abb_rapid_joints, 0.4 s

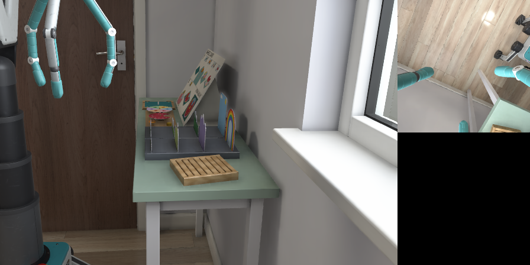R joints 67 101 -62 124 96 -92 -66, 351 -538 1114, 0 0 -100, 0 100 0, 107, tips 0 -59 200, 53 30 200, -53 30 200. Torso joints 471. Camera 528 -1184 1234, 6 95 -30, 100 -5 3
MoveAbsJ [66.7,100.8,-61.6,123.7,96.2,-92.2,-66.0], vmax, fine, tool0;
g_MoveTo 106.9;
Set_thumb [0.0,-58.6,199.8];
Set_index [52.5,29.9,199.8];
Set_middle [-52.6,29.9,199.8];
Set_torso [470.7];

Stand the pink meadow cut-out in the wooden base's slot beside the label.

MoveAbsJ [66.8,100.9,-61.4,124.0,96.4,-92.4,-65.7], vmax, fine, tool0;
g_MoveTo 71.2;
Set_thumb [0.0,-39.1,199.8];
Set_index [35.9,20.7,199.8];
Set_middle [-35.9,20.7,199.8];
